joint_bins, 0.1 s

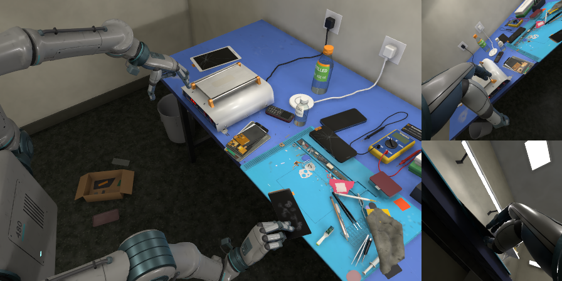R joints 91 -8 4 71 -42 125 -63, 695 -104 8, 99 -8 -12, 13 19 97, 16, tips 15 32 122, 23 63 123, 6 63 123, -9 31 78, -18 32 69. L joints 169 -20 -32 116 67 -45 -40, 504 324 230, 0 0 -100, -99 -13 0, 93, tips 15 10 122, 23 -103 119, 6 -105 123, -9 -31 79, -18 -32 71. Torso joints 669. Camera 444 -423 797, 15 66 -74, 95 -29 -8

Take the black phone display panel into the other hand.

129 128 128 129 128 128 128 41 128 128 128 128 128 128 128 128 128 128 128 128 128 128 128 123 130 133 122 119 129 137 255 128 128 128 128 128 128 128 128 128 128 128 128 128 128 128 127
